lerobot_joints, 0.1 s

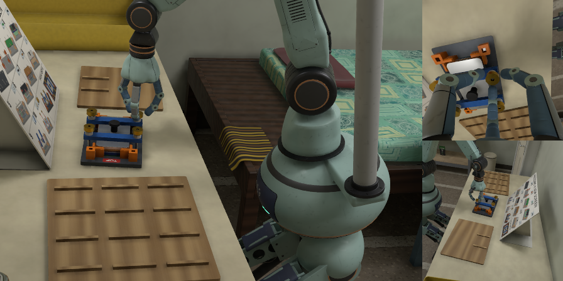R joints 17 5 121 5 44 -150, 351 -107 74, 0 0 -100, -65 76 0, 32, tips 0 -24 146, 21 12 146, -21 12 147. Torso joints 152. Base. Camera 607 1414 837, -25 -85 -47, -97 23 11
{"j1.pos": 16.7, "j2.pos": 4.5, "j3.pos": 120.7, "j4.pos": 4.6, "j5.pos": 44.0, "j6.pos": -150.0, "grip.pos": 23, "thumb_x.pos": 0.0, "thumb_y.pos": -24.4, "thumb_z.pos": 146.2, "index_x.pos": 20.6, "index_y.pos": 12.4, "index_z.pos": 146.2, "middle_x.pos": -21.0, "middle_y.pos": 12.2, "middle_z.pos": 146.7, "t1.pos": 151.5, "forward.pos": 0.0, "left.pos": 0.0, "turn_left.pos": 0.0}

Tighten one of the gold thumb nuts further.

{"j1.pos": 16.5, "j2.pos": 4.8, "j3.pos": 121.4, "j4.pos": 4.4, "j5.pos": 42.6, "j6.pos": -165.1, "grip.pos": 23, "thumb_x.pos": 0.0, "thumb_y.pos": -24.5, "thumb_z.pos": 146.2, "index_x.pos": 20.7, "index_y.pos": 12.5, "index_z.pos": 146.1, "middle_x.pos": -21.1, "middle_y.pos": 12.2, "middle_z.pos": 146.6, "t1.pos": 151.5, "forward.pos": 0.0, "left.pos": 0.0, "turn_left.pos": 0.0}
